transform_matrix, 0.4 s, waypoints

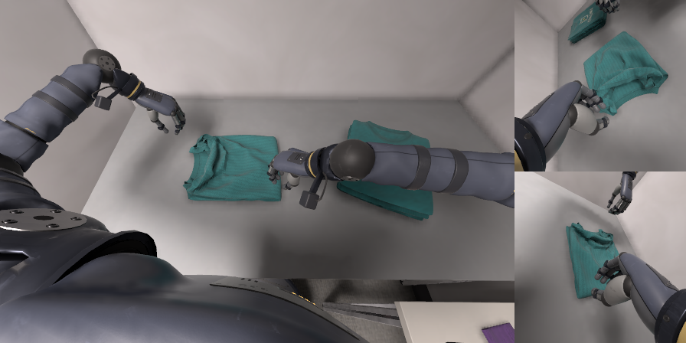R 386 35 136, 2 6 -100, 37 93 6, 17, tips 15 32 124, 21 63 125, 4 63 126, -13 63 122, -28 65 110. L 468 423 142, -3 8 -100, -36 93 8, 16, tips 15 -31 124, 21 -62 125, 4 -62 125, -13 -64 121, -28 -66 110. Base. Head 17 57. Camera 117 21 601, 52 16 -84, 29 -96 0
right matrix: -0.929 0.369 0.017 0.386 0.369 0.927 0.062 0.035 0.008 0.064 -0.998 0.136; gripper: 0.017; thumb: 0.015 0.032 0.124; index: 0.021 0.063 0.125; middle: 0.004 0.063 0.126; ring: -0.013 0.063 0.122; little: -0.028 0.065 0.110
left matrix: -0.932 -0.362 -0.028 0.468 -0.363 0.929 0.077 0.423 -0.002 0.082 -0.997 0.142; gripper: 0.016; thumb: 0.015 -0.031 0.124; index: 0.021 -0.062 0.125; middle: 0.004 -0.062 0.125; ring: -0.013 -0.064 0.121; little: -0.028 -0.066 0.110
base: 0.000 0.000 0.000
head: 0.299 1.001

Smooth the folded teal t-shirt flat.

right matrix: -0.882 0.471 0.002 0.392 0.471 0.882 -0.002 -0.022 -0.003 -0.001 -1.000 0.133; gripper: 0.016; index: 0.021 0.062 0.125; middle: 0.004 0.062 0.125
left matrix: -0.932 -0.362 -0.027 0.468 -0.363 0.929 0.078 0.423 -0.003 0.083 -0.997 0.142; ring: -0.013 -0.063 0.121; little: -0.028 -0.065 0.110
head: 0.296 1.001
